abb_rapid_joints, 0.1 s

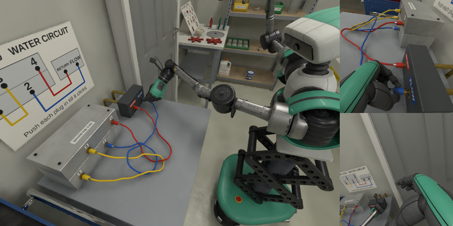R joints 95 65 -18 103 -82 84 -112, 445 -248 471, 24 82 -52, 97 -16 18, 96, tips 15 -12 123, 21 106 124, 4 106 125, -13 107 122, -28 104 102. L joints 92 -8 -62 27 12 -96 154, 746 129 51, 67 11 -74, 33 -93 15, 0, tips 7 -37 123, 18 -58 125, 7 -45 62, -10 -44 56, -22 -42 51. Torso joints 190. Base. Camera 325 718 603, 31 -66 -68, -91 -41 -1
T_ROB_R: MoveAbsJ [95.5,64.8,-17.5,103.1,-81.8,84.1,-112.2], vmax, fine, tool0;
T_ROB_R: g_MoveTo 96.0;
T_ROB_R: Set_thumb [15.0,-12.0,123.1];
T_ROB_R: Set_index [21.1,105.6,124.2];
T_ROB_R: Set_middle [4.0,106.2,125.3];
T_ROB_R: Set_ring [-12.5,106.7,121.6];
T_ROB_R: Set_little [-28.1,104.4,102.2];
T_ROB_L: MoveAbsJ [91.5,-8.0,-62.1,27.4,12.3,-96.3,154.0], vmax, fine, tool0;
T_ROB_L: g_MoveTo 0.0;
T_ROB_L: Set_thumb [7.3,-36.8,122.6];
T_ROB_L: Set_index [17.5,-57.7,124.6];
T_ROB_L: Set_middle [6.6,-44.9,62.4];
T_ROB_L: Set_ring [-10.1,-43.5,55.8];
T_ROB_L: Set_little [-22.1,-41.9,51.0];
Set_torso [190.4];
Set_base [0.0,0.0,0.0];

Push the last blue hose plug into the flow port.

T_ROB_R: MoveAbsJ [95.8,64.6,-17.7,102.8,-82.0,84.2,-112.2], vmax, fine, tool0;
T_ROB_L: MoveAbsJ [91.0,-5.4,-63.8,31.9,14.1,-96.0,152.6], vmax, fine, tool0;
T_ROB_L: Set_thumb [15.3,-61.4,112.4];
T_ROB_L: Set_index [20.8,-31.2,110.9];
T_ROB_L: Set_middle [6.6,-44.7,63.2];
T_ROB_L: Set_ring [-10.2,-43.7,55.6];
T_ROB_L: Set_little [-21.6,-41.6,50.9];
Set_base [0.1,-0.1,0.0];
